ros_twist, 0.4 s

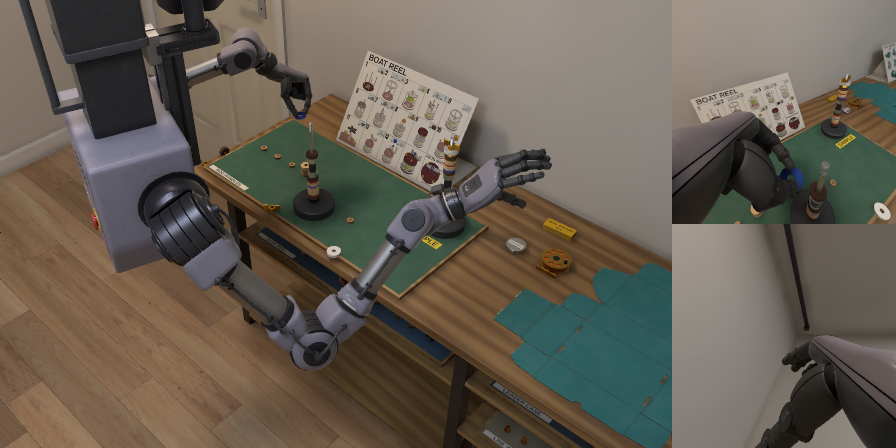R 684 -318 495, 92 -36 -18, 16 -9 98, 96, tips 15 -12 123, 26 105 124, 5 106 125, -16 106 122, -40 102 103. L 509 389 308, -1 -49 -87, -99 -10 6, 6, tips 14 -29 124, 21 -55 125, 5 -45 62, -12 -43 55, -28 -40 51. Base. Camera -134 -1170 1369, 32 68 -66, 90 -44 -1

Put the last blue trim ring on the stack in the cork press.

right_twist: {linear: {x: 0.000, y: 0.000, z: 0.000}, angular: {x: 0.00, y: 0.00, z: 0.00}}
right_gripper: {position: 0.096}
right_thumb: {thumb_x: 0.000, thumb_y: 0.000, thumb_z: 0.000}
right_index: {index_x: 0.000, index_y: 0.000, index_z: 0.000}
right_middle: {middle_x: 0.000, middle_y: 0.000, middle_z: 0.000}
right_ring: {ring_x: 0.000, ring_y: 0.000, ring_z: 0.000}
right_little: {little_x: 0.000, little_y: 0.000, little_z: 0.000}
left_twist: {linear: {x: 0.002, y: -0.046, z: 0.031}, angular: {x: -0.01, y: -0.01, z: 0.03}}
left_gripper: {position: 0.000}
left_thumb: {thumb_x: -0.001, thumb_y: 0.017, thumb_z: 0.004}
left_index: {index_x: 0.002, index_y: -0.013, index_z: 0.006}
left_middle: {middle_x: 0.000, middle_y: 0.000, middle_z: 0.000}
left_ring: {ring_x: 0.000, ring_y: 0.000, ring_z: 0.000}
left_little: {little_x: 0.000, little_y: 0.000, little_z: 0.000}
cmd_vel: {linear: {x: 0.000, y: 0.000}, angular: {z: 0.000}}
